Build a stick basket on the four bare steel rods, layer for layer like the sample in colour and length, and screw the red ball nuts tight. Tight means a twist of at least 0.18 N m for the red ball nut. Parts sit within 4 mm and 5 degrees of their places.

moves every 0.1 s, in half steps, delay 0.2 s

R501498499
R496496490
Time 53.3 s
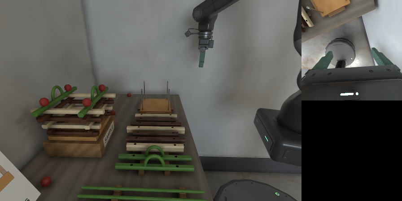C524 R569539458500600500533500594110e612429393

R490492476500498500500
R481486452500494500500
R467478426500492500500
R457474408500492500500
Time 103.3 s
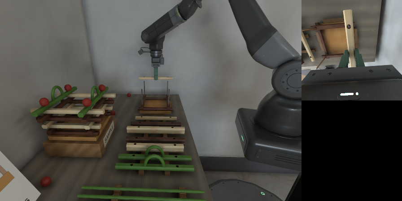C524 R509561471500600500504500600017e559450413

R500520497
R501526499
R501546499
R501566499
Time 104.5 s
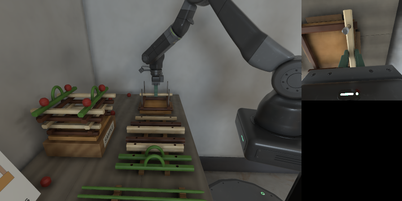C524 R508587471500600500504500600017e549462420

hold
R501498499
R501498499500500500515
R501498499500500500510
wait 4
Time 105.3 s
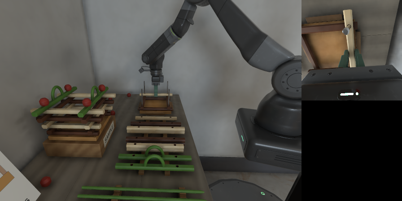C524 R508587471500600500504500600025e549462420

R501490499
R501478499
R501460490
R500444477
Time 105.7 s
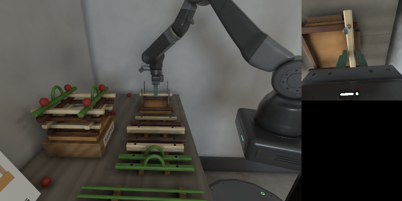C524 R508586471500600500504500600027e550462419

R499440453
R501448421
R498460398
R498474390
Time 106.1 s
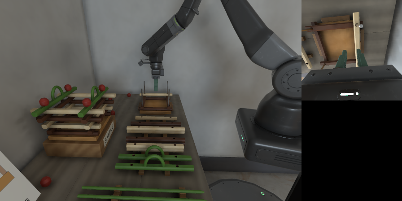C524 R508574463500600500504500600027e554455414

R499486388
R501494387
R499502385
R499514388
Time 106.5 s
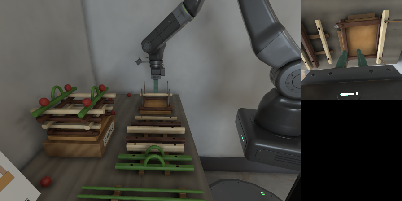C524 R507570439500600501504499600027e557445399

R499530402
R499544428
R500546455
R502540482
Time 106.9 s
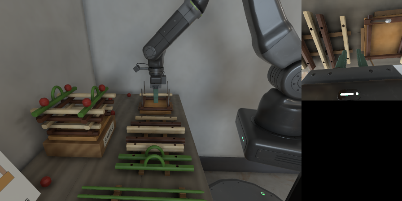C524 R507575416500600501504499600027e556443387

R501526496
hold
hold
R501498501
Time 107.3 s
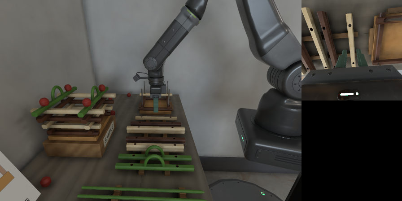C524 R507582412500600501504499600027e551446385

hold
hold
R503512500
R503528500
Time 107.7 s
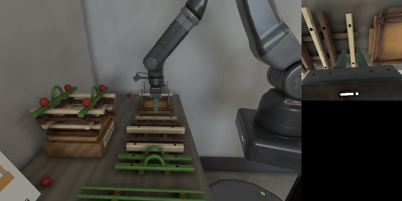C524 R507582412500600500504500600027e551446385

R501544501
R500550500
R501540499
R503526500
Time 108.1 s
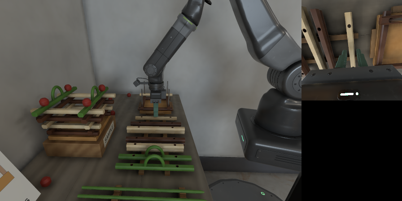C524 R507590413500600500504500600027e546450386

R503512500
hold
hold
R501498499500500500483
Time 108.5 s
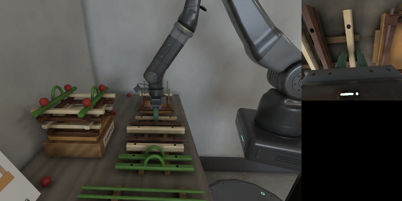C524 R507595412500600500504500600027e542454387

hold
hold
hold
hold
hold
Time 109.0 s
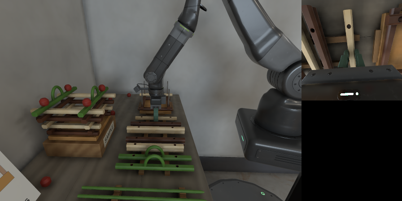C524 R507595412500600500504500600017e542454387

R501486501
R501468501
R501442501
R501420507
R501408524
R501408544
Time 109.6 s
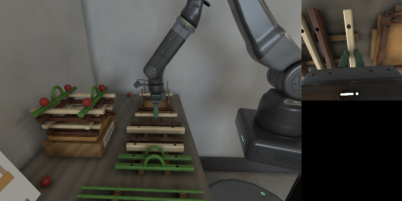C524 R507588413500600500504500600017e547450386

R501414561
R501424569
R501444569
R501464561
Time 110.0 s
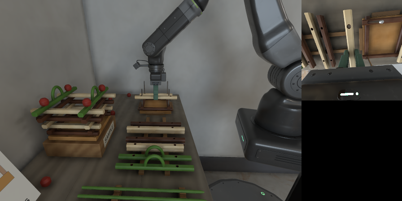C524 R507568422500600500504500600017e559441388

R501488541
R501506521
R501508507
hold
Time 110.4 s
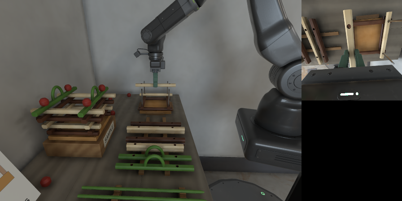C524 R507560435500600500504500600017e563440393

hold
hold
R501506499
R501516499
R501522499
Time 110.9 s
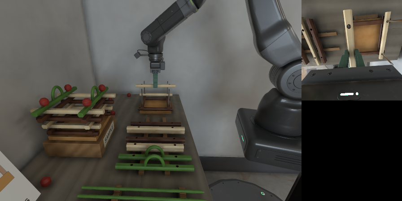C524 R507561436500600500504500600017e562441393

R501528499
R501546499
R500564500
R500576500
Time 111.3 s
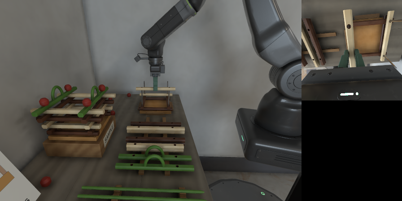C524 R507566436500600500504500600017e559443395

R501576499
R503558497
R503534497
R503514500
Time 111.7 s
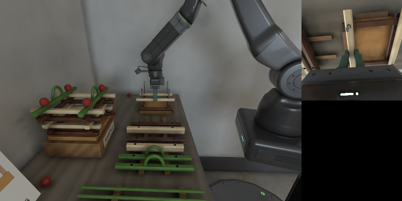C524 R507582436500600500504500600017e550450399

hold
hold
R500500500500500500515
R501500499500500500510
hold
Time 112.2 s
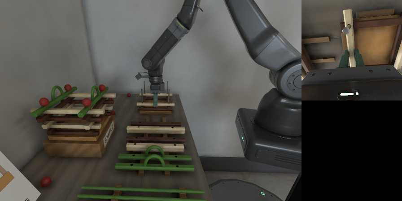C524 R507587436500600500504500600017e548453400

hold
R500498500
hold
R501496499
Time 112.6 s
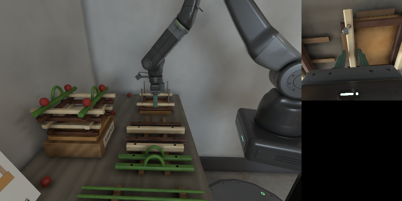C524 R507587436500600500504500600027e547453400

R501482499
R501466496
R502450482
R500442460
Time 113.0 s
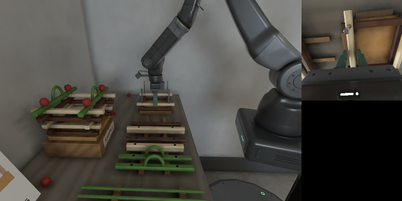C524 R507585436500600500504500600027e548452399

R499444428
R499454400
R498466387
R498474384
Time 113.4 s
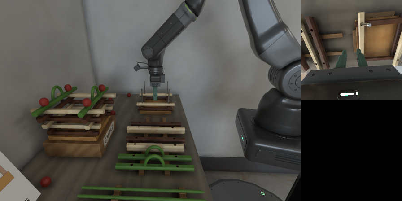C524 R506573424500600501504499600027e555445392

R498482381
R500486380
R500492380
R500498380
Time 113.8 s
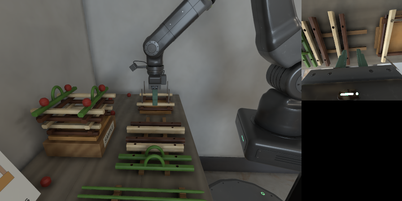C524 R505568398500600501504499600027e560439377

R498508381
R498518387
R498532404
R499542428
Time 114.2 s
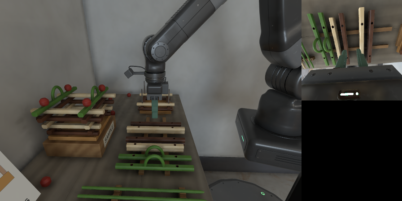C524 R505568371500600501504499600027e562437364

R499542462
R500536489
R503520500
hold
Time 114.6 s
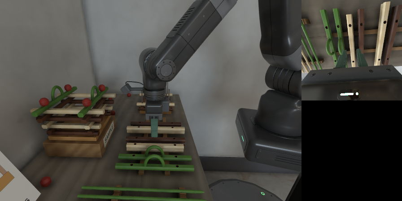C524 R504577358500600501504499600027e557442355

hold
hold
R501512501
R500528503
R503544503
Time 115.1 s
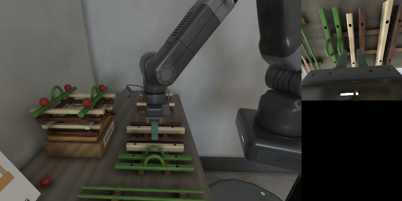C524 R504579358500600500504500600027e555443354

R501550501
R501542501
R501526501
R503510500
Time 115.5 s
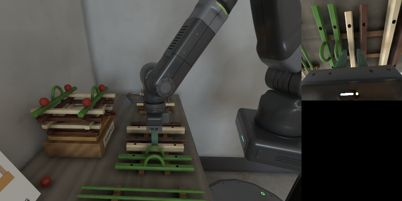C524 R504588358500600500504500600027e549448353

R503502500
hold
R501498501499500501482
hold
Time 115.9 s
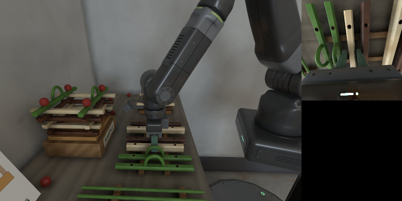C524 R504591358500600500504500600027e546450352

hold
hold
hold
hold
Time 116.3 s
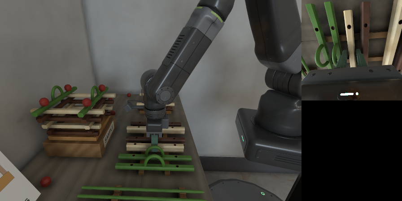C524 R504591358500600500504500600017e546450352

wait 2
R503482500
R503464503500502500500
R508448520500512500500
R510438541500524500500
R516436571500536500500
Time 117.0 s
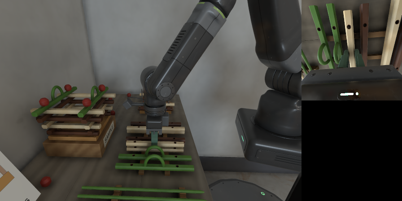C524 R504588358500600500505500600017e549448353

R523440595500546500500
R526446606500552500500
R525452610501556499500
R526458612501558499500
